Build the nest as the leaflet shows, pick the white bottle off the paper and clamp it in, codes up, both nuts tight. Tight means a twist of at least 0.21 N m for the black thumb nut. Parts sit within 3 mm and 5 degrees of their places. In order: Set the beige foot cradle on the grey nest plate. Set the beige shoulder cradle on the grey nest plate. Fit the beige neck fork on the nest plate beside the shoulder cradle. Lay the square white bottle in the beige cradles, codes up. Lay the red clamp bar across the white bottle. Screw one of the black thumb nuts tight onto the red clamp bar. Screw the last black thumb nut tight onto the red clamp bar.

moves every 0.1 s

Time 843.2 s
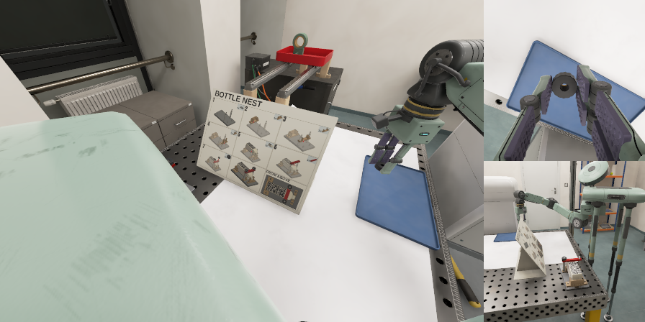C541 R595579345501600501502499600028e600548259 E552541

R447482487499479501500e493480493
R446484487500479501500e494486499
R445485487500478501500
R445487488499478501500
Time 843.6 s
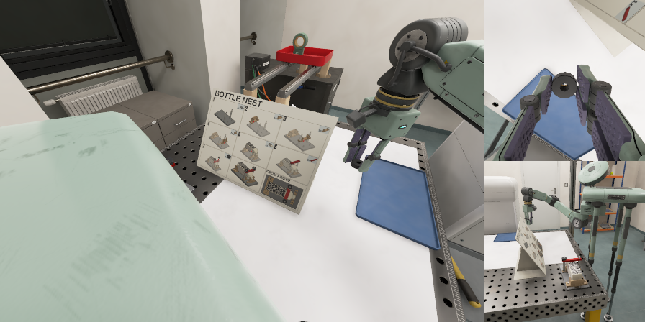C541 R573572339501600501471500596028e598541257 E552541

R444488489499479501500
R443490491499479501500
R443492493500479501500
R443495494500479501500
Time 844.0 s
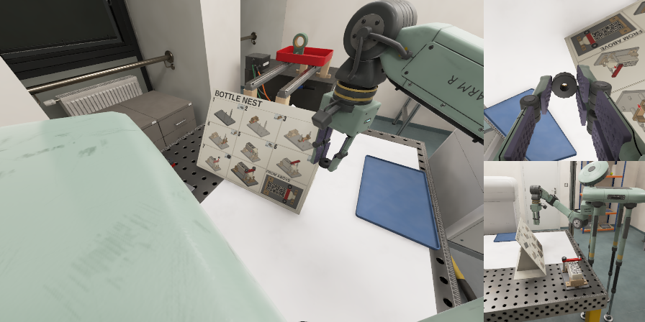C541 R549568335501600500444500583028e595538264 E552541

R442497495499478501500
R442499497499478501500e487499537
R442501500500479501500e484500540
R443503501500480501500
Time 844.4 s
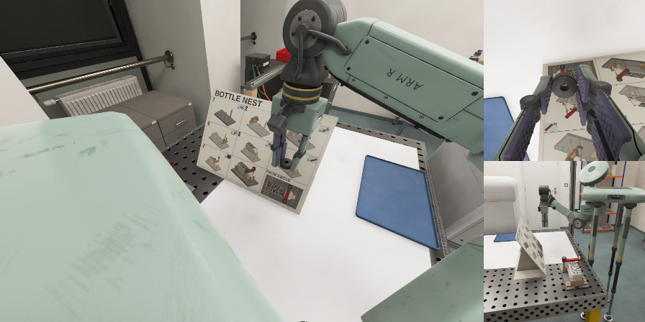C541 R528567333501600500423501564028e590537278 E552541

R442505503500480501500
R443507504500480501500
R443509505500480501500
R443509506500481501500
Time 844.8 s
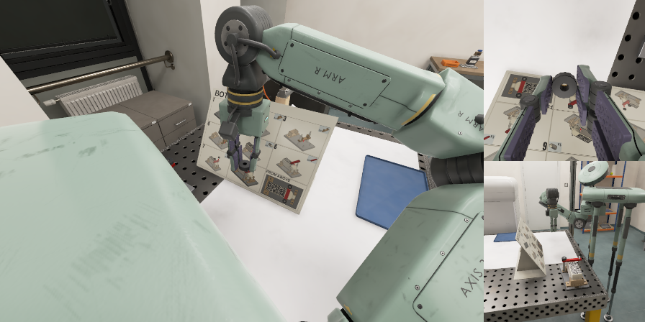C541 R501570335501600500407501536028e578535295 E552541

R444510506500481501500
R444510506501482501500
R445510506501483501500
R443511505500483501500e455508535
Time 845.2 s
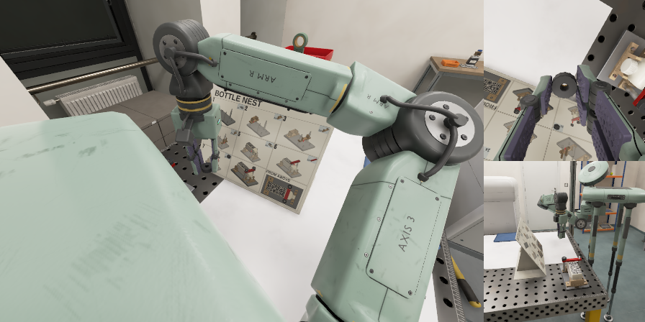C541 R478574337501600500400501510028e561534310 E552541

R443512506500483501500
R443513506501484501500
R444512506501485501500
R445513506501486501500
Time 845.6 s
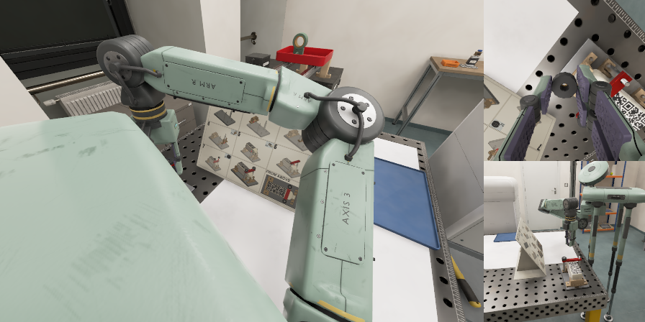C541 R453579339501600500401501486028e540538322 E552541

R447513506500488501500
R453512505500489501500
R465509504501492501500
R478506503501495501500
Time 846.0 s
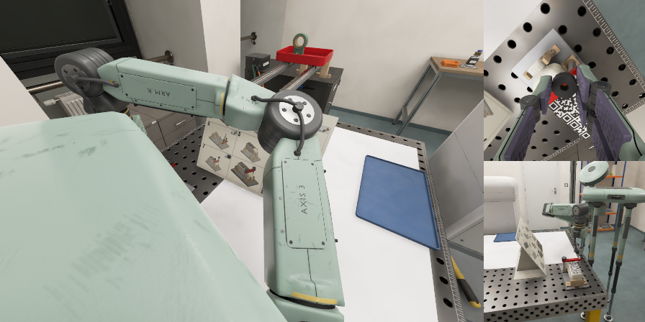C542 R434584340501600499405500470028e522541327 E552541

R490503502
hold
hold
hold
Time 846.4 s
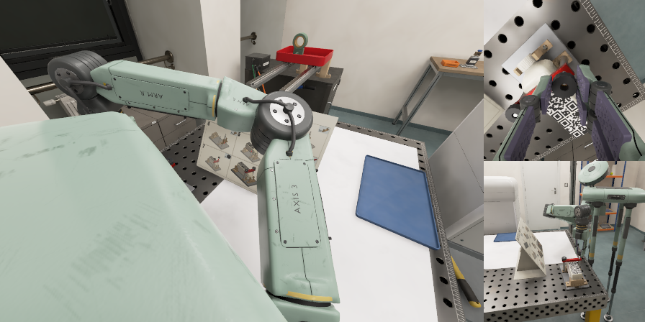C541 R432585341500600500405500469028e519541328 E552541

R501504500
R501508500
R500509500
R500507500
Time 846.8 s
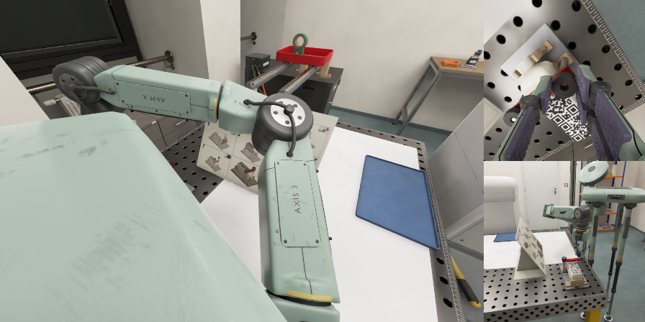C542 R432587341500600500405500469028e520543328 E552541

R500507500
R500506501500504500500
R500504500500523500500
R500502501500543500500e501496498
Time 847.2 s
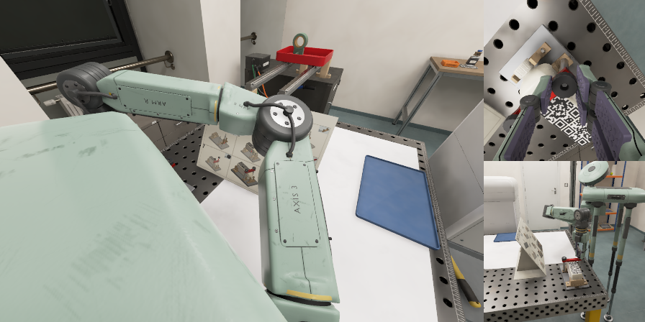C541 R432589341500600500402500481028e520543328 E552541

R500502501500553500500e500500500
R501502501500555500500e501500500
R501502501500557500500e501502501
R501502501500557500500
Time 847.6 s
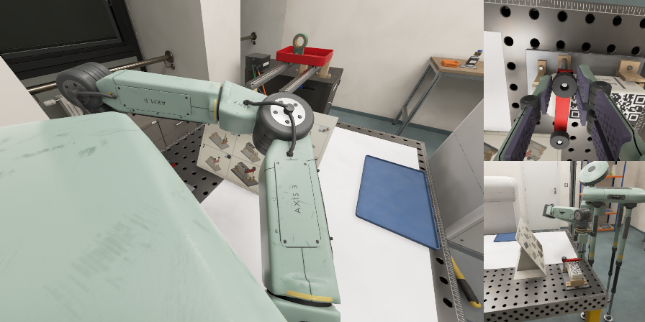C541 R432589341500600500417500555028e520542328 E552541

R501502501500557500500e500499500
R501502501500558500500e500501500
R501502501500556500500e500500500
R501502501500557500500e500502501
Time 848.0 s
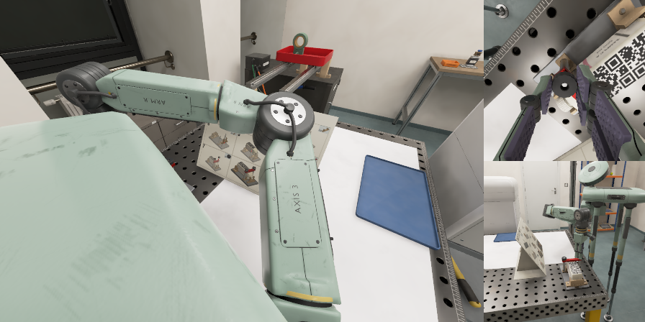C541 R431589341499600500484500599028e520542328 E552541

R502502501500556499500
R502502501499556500500e500503501
R502502501500556500500e501502501
R502502500500557500500e500504502
